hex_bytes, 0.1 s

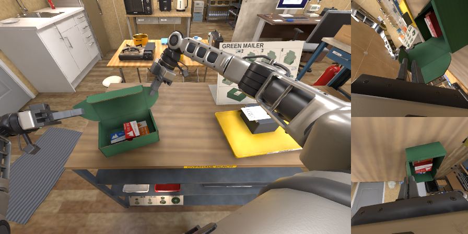R -98 340 458, -52 82 -24, 41 0 -91, 2. L -318 318 318, 92 8 39, -34 68 65, 12. Base. Head -24 47. Camera 1337, 0 73 68, 100 0 0

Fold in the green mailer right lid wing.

800800800800800800FFF7D47D479A783907935BF4800800800800800
